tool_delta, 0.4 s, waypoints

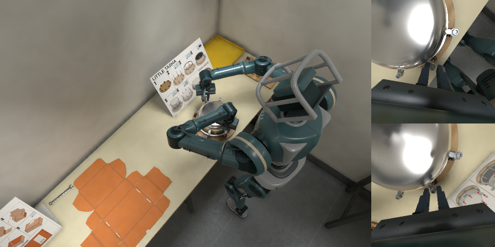R 38 1280 868, 0 100 0, -100 0 -8, 18. L 146 1279 655, 0 100 1, 91 0 -42, 18. Base. Camera 1381, -6 88 48, 100 6 0

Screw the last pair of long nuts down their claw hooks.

R500501500500500408500 L500499501500500426501 B500500500
